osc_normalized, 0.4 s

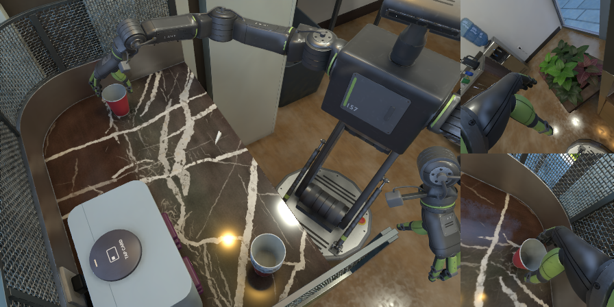R 499 -670 1045, -1 1 -100, 72 -69 -1, 84, tips 15 -1 124, 21 97 126, 4 99 125, -12 99 122, -28 99 105. L 380 275 1084, -1 -1 -100, -47 -88 2, 96, tips 15 13 123, 21 -106 124, 4 -106 125, -12 -107 121, -28 -104 102. Base. Camera 819 108 1822, -41 -36 -84, -66 75 -1

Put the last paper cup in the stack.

[-0.002, 0.004, -0.033, 0.000, 0.000, 0.000, -0.18, 0.003, 0.038, 0.000, -0.001, -0.018, 0.001, 0.000, -0.017, 0.000, 0.000, -0.026, 0.000, 0.000, -0.029, 0.012, 0.000, 0.000, 0.000, 0.000, 0.000, 0.000, -1.00, 0.000, 0.000, 0.000, 0.000, 0.000, 0.000, 0.000, 0.000, 0.000, 0.000, 0.000, 0.000, 0.000, 0.000, 0.000, 0.000, 0.000, 0.000]
